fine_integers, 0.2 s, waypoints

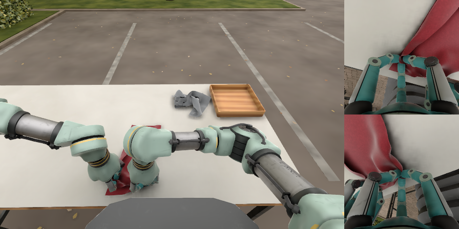R 330 100 842, 0 13 -99, -91 -41 -5, 2, tips 0 -10 144, 6 4 143, -8 5 144. L 342 209 831, 0 0 -100, 81 -58 0, 7, tips 0 12 142, 10 -6 143, -9 -6 142. Base. Head 0 45. Camera 106 2 1398, 71 0 -71, 0 -100 0
33013,10031,84231,-25427,16433,1099,202,0,-960,14368,645,381,14315,-848,518,14430,34209,20868,83108,27931,14356,-58,668,0,1208,14206,1001,-576,14264,-872,-565,14225,0,0,0,17,7840

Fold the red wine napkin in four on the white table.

33048,10035,84212,-25427,16437,1105,0,0,-141,13943,-434,-196,13680,438,-247,13601,34397,20760,82780,27942,14370,-77,943,0,1408,14406,1001,-577,14364,-972,-565,14325,1,-12,-1,31,7838
